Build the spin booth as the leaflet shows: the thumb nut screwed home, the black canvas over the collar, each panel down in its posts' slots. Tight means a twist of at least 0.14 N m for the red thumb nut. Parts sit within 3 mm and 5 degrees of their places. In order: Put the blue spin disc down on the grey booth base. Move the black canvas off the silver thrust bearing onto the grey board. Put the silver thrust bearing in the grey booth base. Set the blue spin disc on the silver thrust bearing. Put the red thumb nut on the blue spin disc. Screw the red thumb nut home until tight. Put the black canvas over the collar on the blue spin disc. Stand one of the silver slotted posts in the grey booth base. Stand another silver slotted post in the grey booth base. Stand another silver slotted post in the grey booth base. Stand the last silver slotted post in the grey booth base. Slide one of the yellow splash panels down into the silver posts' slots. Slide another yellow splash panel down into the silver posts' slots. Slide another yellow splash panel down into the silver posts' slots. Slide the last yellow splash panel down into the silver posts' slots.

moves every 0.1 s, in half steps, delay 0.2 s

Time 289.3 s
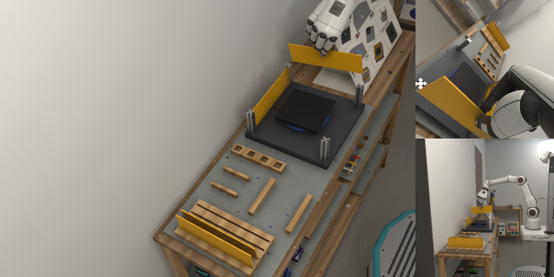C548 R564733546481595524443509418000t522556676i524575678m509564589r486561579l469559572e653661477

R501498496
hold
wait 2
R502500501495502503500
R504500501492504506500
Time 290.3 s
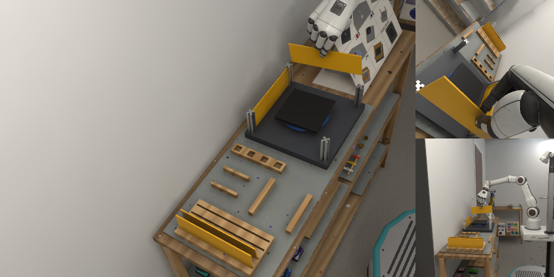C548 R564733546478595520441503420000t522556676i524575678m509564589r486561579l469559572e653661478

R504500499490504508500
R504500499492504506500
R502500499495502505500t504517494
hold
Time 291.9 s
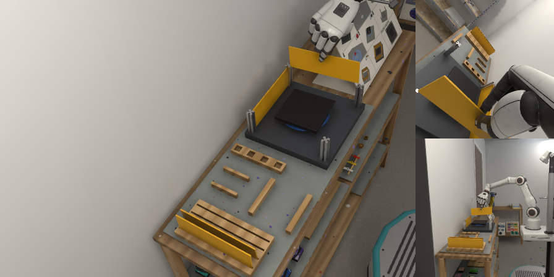C548 R564737545470595511438489422000t522556676i524575678m509564589r486561579l469559572e654661480

hold
hold
R502502501
R501508502
R502510501
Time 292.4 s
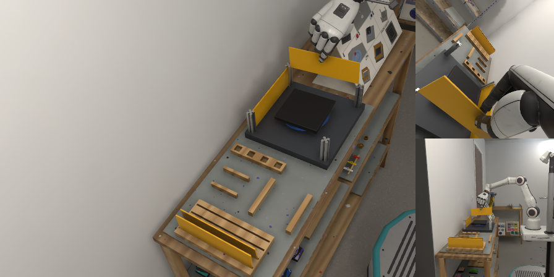C548 R564737545470595511438489422000t522556676i524575678m509564589r486561579l469559572e654661480

R501508498
R499506496
R500506494502500501500
R508506494505500505500
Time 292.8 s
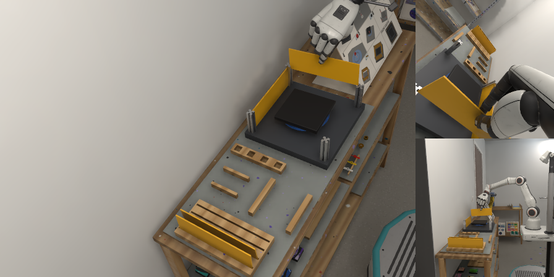C548 R564740545470595511438489422000t522556676i524575678m509564589r486561579l469559572e653662481

R514506493508500510500
R512502495506500508500
R505500497
hold
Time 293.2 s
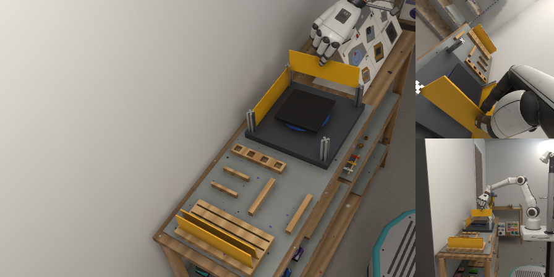C548 R565741545467593514438490422000t522556676i524575678m509564589r486561579l469559572e655661478

hold
R502514499
R502532499499498502500
R501544498
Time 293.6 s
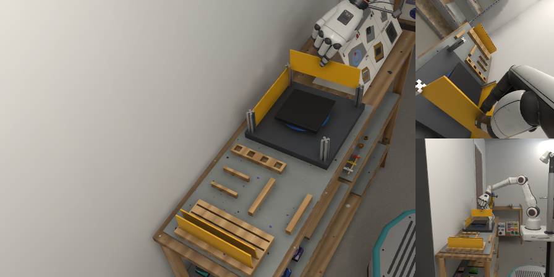C548 R565742544466593515438490422000t522556676i524575678m509564589r486561579l469559572e656660478

R500544500500500500500
R502546499
R502544499
R502540499
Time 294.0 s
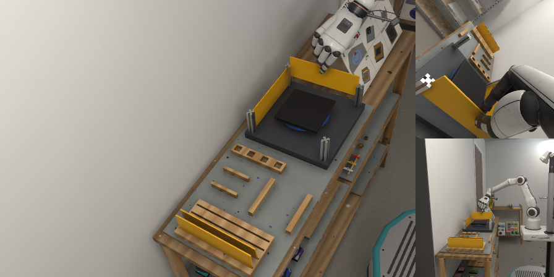C548 R565750544465593514439489421000t522556676i524575678m509564589r486561579l469559572e654661480

R502536499
R501520498
hold
R502502499
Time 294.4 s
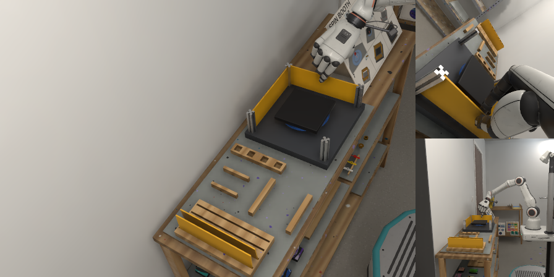C548 R565760544465593514439489421000t522556676i524575678m509564589r486561579l469559572e653662482

hold
Rt504513496i502487495
Rt501504499i500496499
Rt500499500i500501500
Rt500499500i500501500
Rt500498500i500501500
Rt501498500i500502500
Rt500495500i499507500m500499502r500499502l500499502
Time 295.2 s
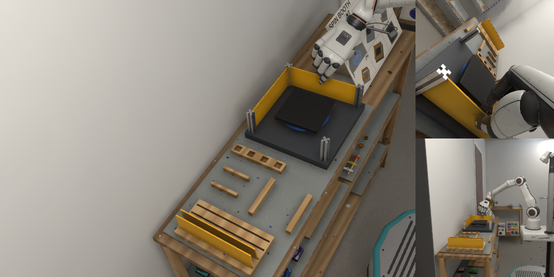C548 R565760544465593514439489422000t521554677i523577679m509564589r486561579l469559572e653662482

Rt500495500m500500503
Rt500497500i499505500m500498510r500497508l501497507
Rm500499506r500498506l501498504
R500494500m500499509r500496506l501498508
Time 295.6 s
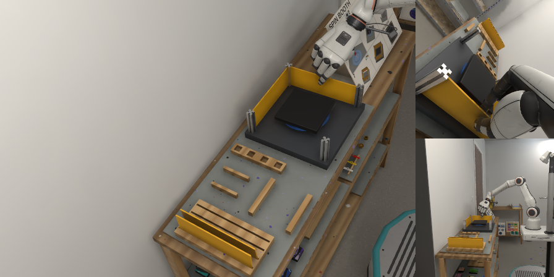C548 R565761544465593514439489421002t521550677i523582678m509563591r486560581l468559573e653663482

R500476500m500500508r500498505
R501456496l501499506
R497442489r500500503
R487444478r500501502
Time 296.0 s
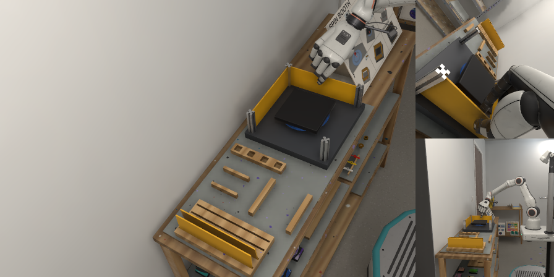C548 R565759544465593514439489421003t522549677i522584678m509562602r486556589l469556582e653662482

R467464450r500501502
R448490420499498502500r500501502
R439504408501498502500
R439504408
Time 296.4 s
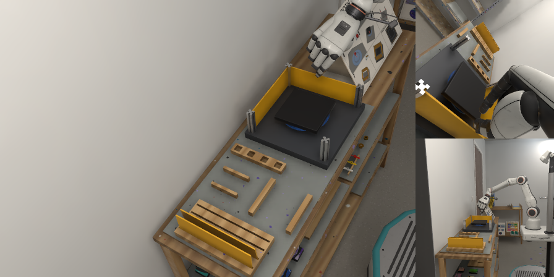C548 R561748539465593514439489422003t522549677i522584678m509562605r486556593l470555585e655660477

R440504406501500504500
R441504408
R441504408501498504500
R441502408
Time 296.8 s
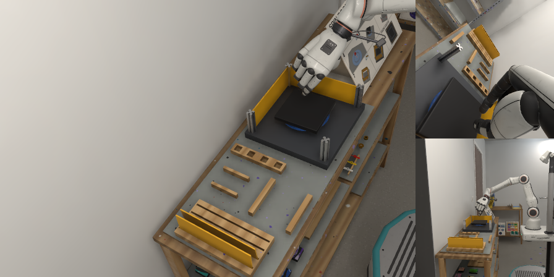C548 R547750519465592515439490421003t522549677i522584678m509562605r486557594l470555585e655658469

R442502406500498506500
R441504408
R441504408
R439504408499498504500
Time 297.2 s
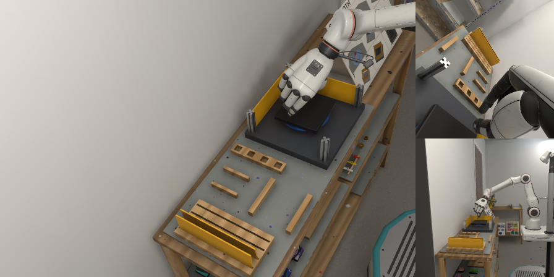C548 R533751499464592516440490420003t522549677i522584678m509562605r486557594l470555585e654658464

R441502408501498504500
R441502408500498506500
R439502408
R441504410
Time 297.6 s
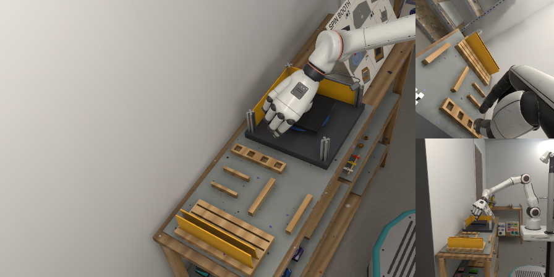C548 R520752480463591517441491420003t522549677i522584678m509562605r486557594l470555585e649658461

R441504408501498504500
R441502408500498506500
R439502408
R439502410
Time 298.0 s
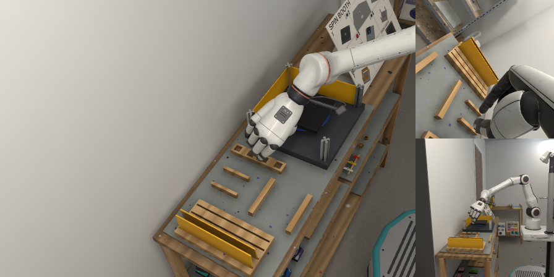C548 R506753460462591517442491419003t522549677i522584678m509562605r486557594l470555585e642660458

R439502408500498506500
R440502406
R441502408
R441502410501498504500
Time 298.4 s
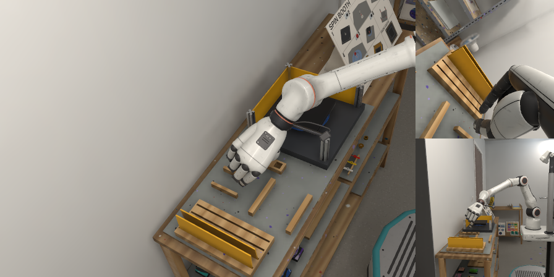C548 R492754440460590518442490419003t522549677i522584678m509562605r486557594l470555585e632664453

R441502410
R445502416498498506500
R459506436498498506500
R475510460
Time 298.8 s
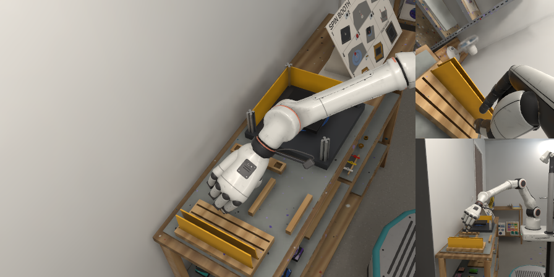C548 R478755420459589519443491419003t522549677i522584678m509562605r486557594l470555585e620671447

R489506480
hold
hold
hold
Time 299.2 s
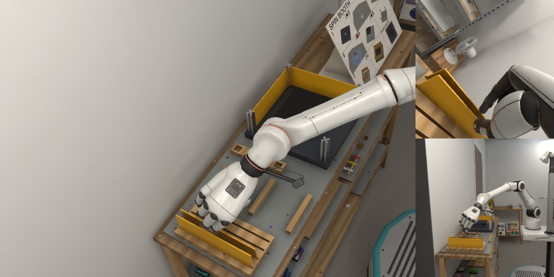C548 R472757410458589518443490418003t522549677i522584678m509562605r486557594l470555585e614677443

hold
hold
R503498503
R503496503
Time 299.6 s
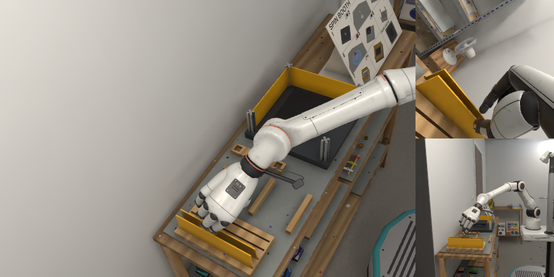C548 R471757410457589518444489418003t522549677i522584678m509562605r486557594l470555585e614676443

hold
hold
hold
R502516499
R503532497
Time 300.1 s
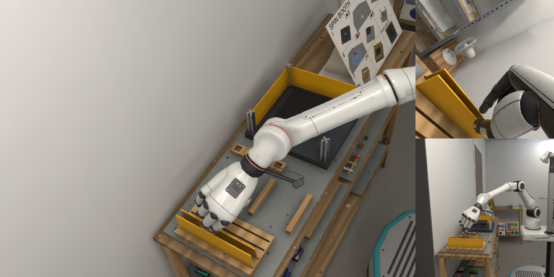C548 R471757410457589518444489418003t522549677i522584678m509562605r486557594l470555585e614676443

R503540495502498501500
R503534495
R503520497500500500500
hold
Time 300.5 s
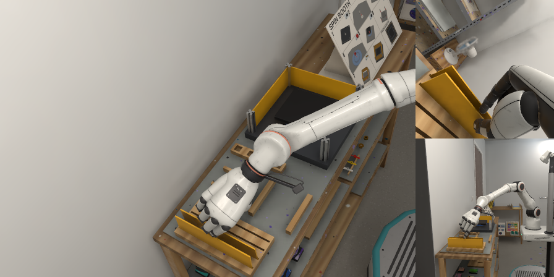C548 R471763410457588518444489418003t522549677i522584678m509562605r486557594l470555585e613678443

hold
R504500501t500505500i501496500
R505500503
Rt500505500i501496500
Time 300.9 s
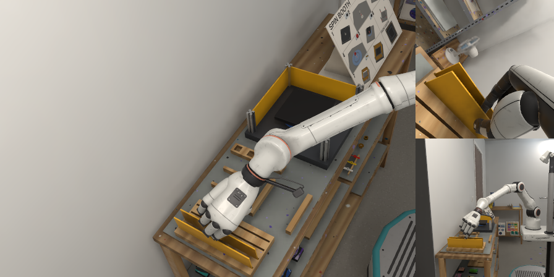C548 R471766409457588518444489418002t522549677i523582678m509562605r486557594l470555585e612678442

R503492503t500504500i500496500
R503474503t500504500i500496500
R503454503t500502500i500498500
R503430503t500506498i501494498m500500499r500500499l500500499
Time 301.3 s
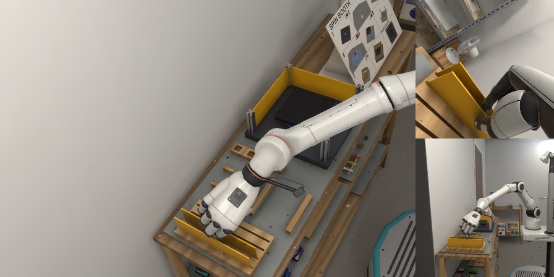C548 R472765410457589518444490418000t522554677i523578679m509562605r486557594l470555585e612678443

R504412501t501512495i502488495m500500495r500500496l501500496
R505400503t501517493i503483493l501501496
R509398506m500500495r500500496l501501496
R519408523t501517494m500500496r500500496l501501496
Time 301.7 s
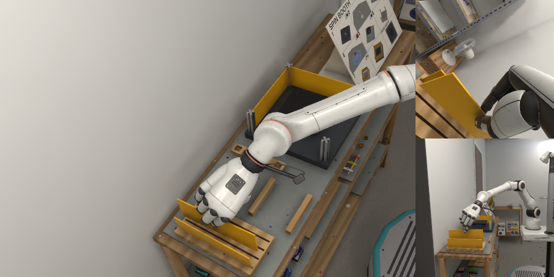C548 R472750410457588518444489418000t522556676i523576678m509562602r486557591l470555582e615675443

R532418543m500500496r500500496
R547446566m500500496r500501496l501501497
R556474581499500498500m500500496r500501496l500501497
R560492588m500500496r500501496l500501497
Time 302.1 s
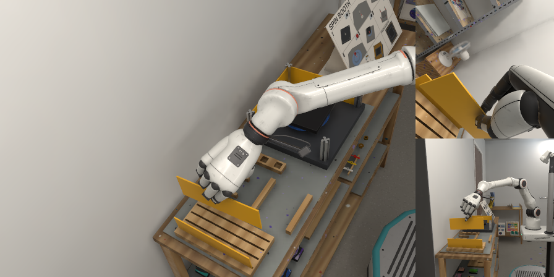C548 R477731416456588518444489418000t522556676i524576678m509562597r486557586l470557578e621671446

R558498585499502496500m500500496r500501496l500501497
R560502586
R560502586m500501497r499502498l500501498
R562500588
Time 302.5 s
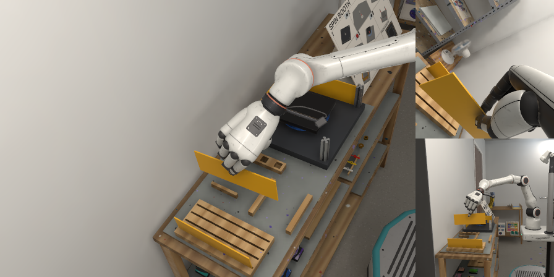C548 R489729435457589517444489418000t522556676i524575678m509562592r486558582l470558574e633663452

R562500588499502496500
R562502586m500501499r500502499
R560502586
R562500588501500496500
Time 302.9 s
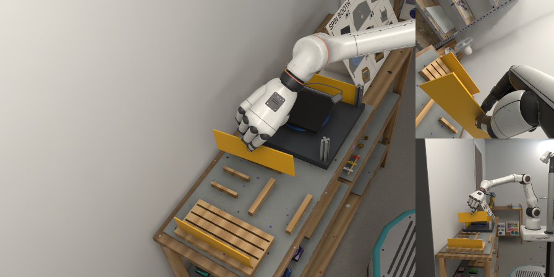C548 R502729453458589516443488419000t522556676i524575678m509563589r486559580l469559573e645659455

R560500588
R560502588499502496500
R560502588
R556502585500502494500
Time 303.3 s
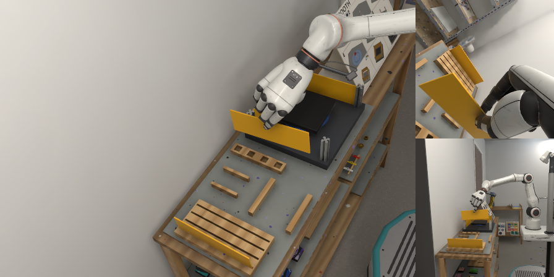C548 R515729472458590516443488419000t522556676i524575678m509564589r486561580l469559572e653657458

R554502578
R539508556
R526514536
R512512518
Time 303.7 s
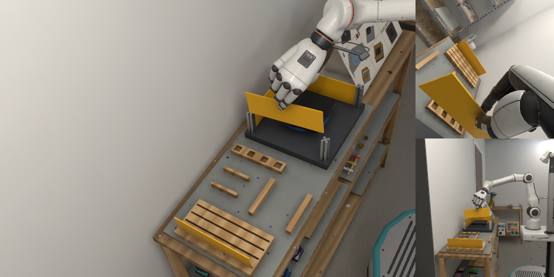C548 R526729489460590515442488419000t522556676i524575678m509564589r486561580l469559572e657656459

hold
R504500501
hold
hold
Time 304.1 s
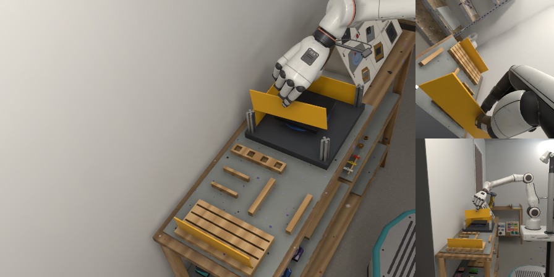C548 R529731492461591516442489419000t522556676i524575678m509564589r486561580l469559572e657656460

hold
R494510500
R487518501
R492516500t502516495
R500508500
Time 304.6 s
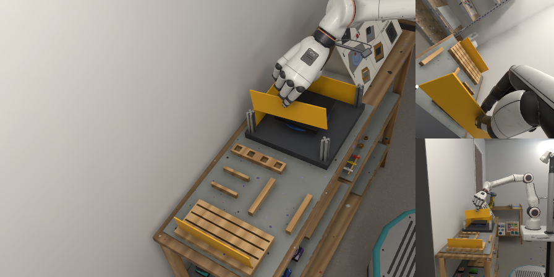C548 R528732492461591516442489419000t522556676i524575678m509564589r486561580l469559572e657657460

R502506499
R502508499
R502512494501502502500
R502514492503506505500
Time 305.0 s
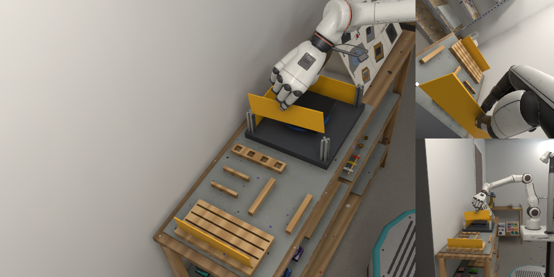C548 R527735492461591516442489419000t522556676i524576678m509564589r486561580l469559572e655657461

R503506495503504505500
hold
hold
hold
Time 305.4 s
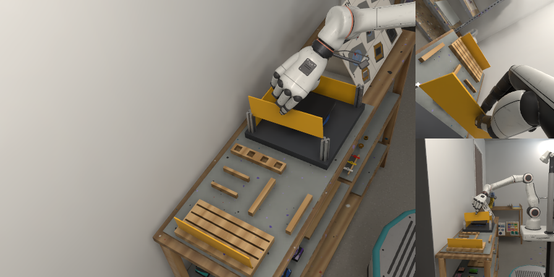C548 R527738491460590518440489421000t522556676i524576678m509564589r486561580l469559572e657656460

R503504503
R503508505
R503508503
R501506498
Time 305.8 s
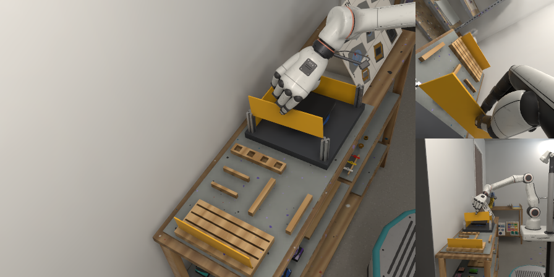C548 R527739491460590518440489421000t522556676i524576678m509564589r486561580l469559572e657656460

R501506496
R501508496502500501500
R507506496504500507500
R514506495508500510500
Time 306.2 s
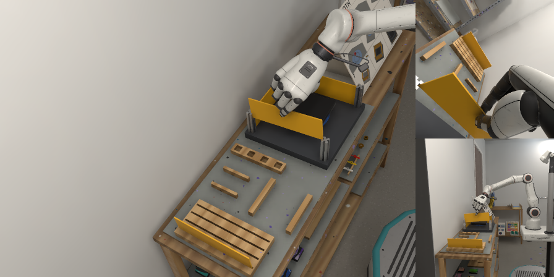C548 R527741491460590518440489421000t522556676i524576678m509564589r486561580l469559572e656657460

R513502497504500507500
R506500500
hold
hold
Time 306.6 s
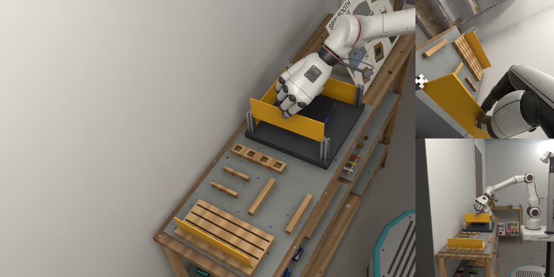C548 R528742490455587521441489420000t522556676i524576678m509564589r486561580l469559572e659656458

R502514501
R502532501
R504544501499500502500
R504544501
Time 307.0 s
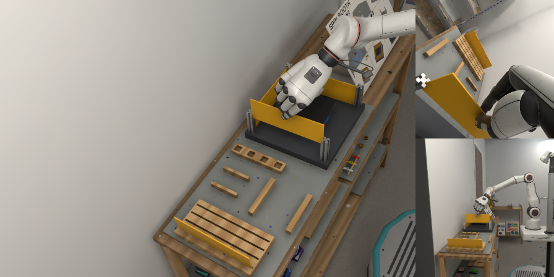C548 R528745490455587521441489420000t522556676i524576678m509564589r486561580l469559572e659656459

R504546501
R502544501498500501500
R502540501
R503534503
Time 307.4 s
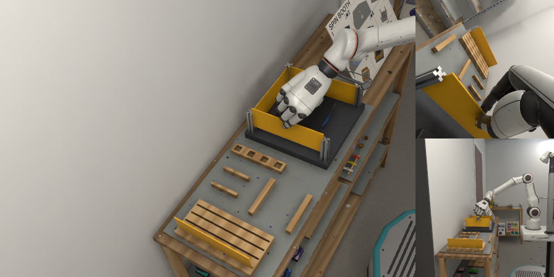C548 R528755491455587521441488420000t522556676i524576678m509564589r486561580l469559572e656657460

R504520501
hold
hold
Rt503512496i502488496
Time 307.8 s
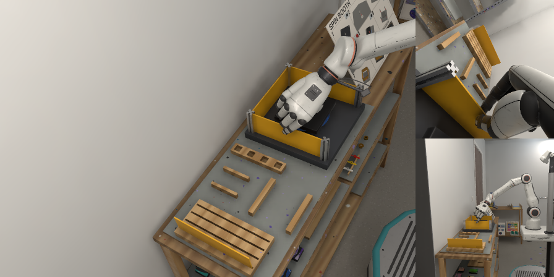C548 R528760491454586520441487420000t521556676i524576678m509564589r486561580l469559572e653657462

Rt501504499i501496499
Rt500499500i500501500
Rt500498500
Rt500498500i499501499
Rt500498500i499502500
Rt500496500i499504500
Ri500504500
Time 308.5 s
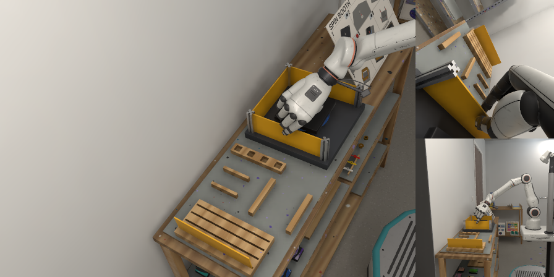C548 R528761491454587520441487420000t521554676i524577678m509564589r486561580l469559572e653657462

Ri500504500m500500503r500498503l501498503
Rm500498510r500499505l501497508
R502496501m500499506r500496507l500499506
R502478501i499501500m500499509r500498508l500499503
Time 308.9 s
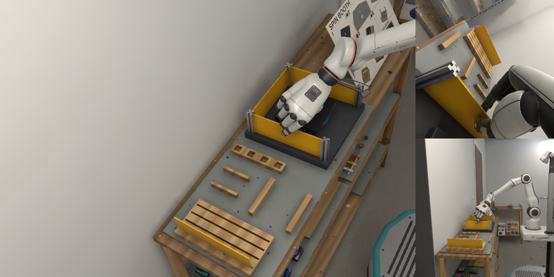C548 R528761491454587520441487420001t521550676i523581678m509564589r486560580l469558573e653657462

R501458498t500499500m499501505r500499507l500500502
R499444496l500500502
R493444486m500500503r500500503l500501504
R474464458r500500502l501500502
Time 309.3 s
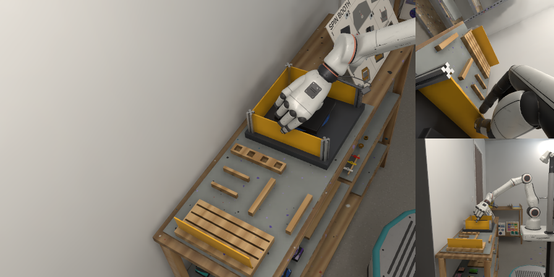C548 R528757491454586520441487420002t521550676i522584678m509563600r486557590l469556579e655657461

R454488430500498500500m500500502l501500502
R443504417m500499502l501499501
R442506415500498500500l500499502
R444506415m500499502
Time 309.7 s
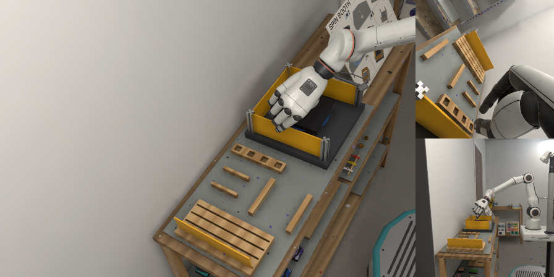C548 R522749482455587520441487420003t521549676i522584678m509563603r486557593l470556583e655657459

R445504416499498502500
R444504413
R445504416498498501500
R444504413
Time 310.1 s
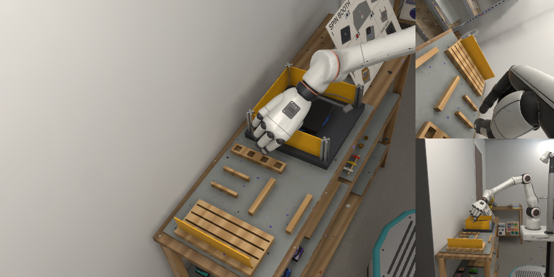C548 R509751464456587520442489420002t521549676i522584678m509562605r486557593l469555584e647658457

R444504415499498502500
R444504415499498502500
R444504415499498502500
R444504413499498502500
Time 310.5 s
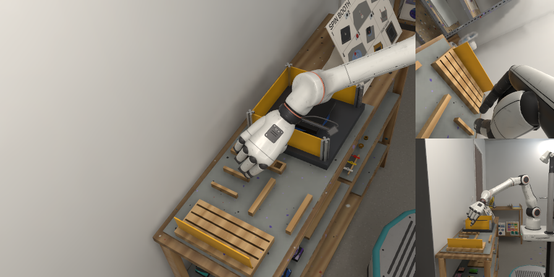C548 R496752445457588520442489419002t521549676i522584678m509562606r486557593l469555585e637662454

R446504414498498501500
R444502415498498501500
R444502415
R445504418499498502500
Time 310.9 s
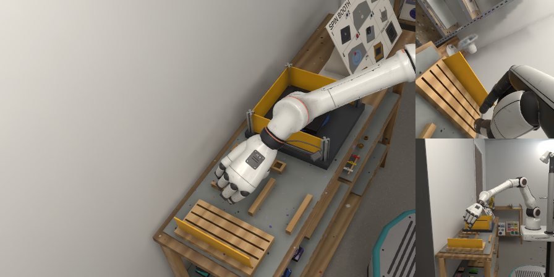C548 R483754426458589519443490419002t521549676i522584678m509562606r486557593l469555585e625668449

R450504423
R463508443499498504500
R479510463
R490506483
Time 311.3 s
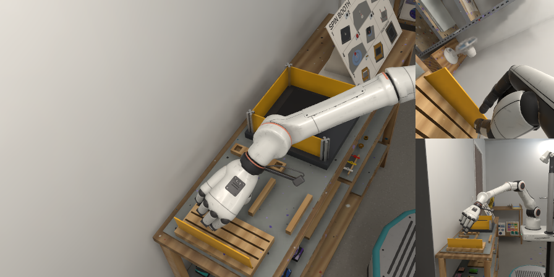C548 R471755409459589519443491418002t521549676i522584678m509562606r486557593l469555585e613677442

hold
hold
hold
R502510501
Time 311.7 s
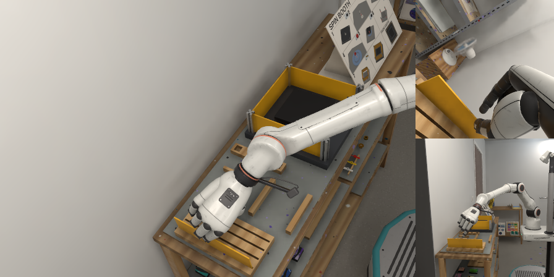C548 R468757404457588519444490418002t521549676i522584678m509562606r486557593l469555585e610680440

R501522498
R501530496
R501528496
R501526496
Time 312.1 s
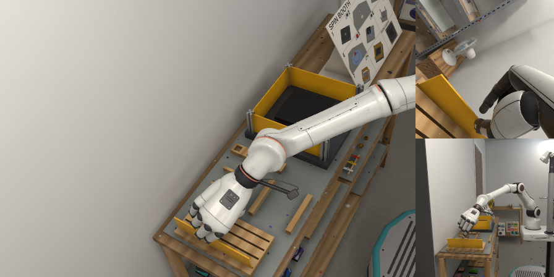C548 R467760404457588518444490418002t521549676i522584678m509562606r486557593l469555585e610681440

R501522498
R502512499
hold
hold
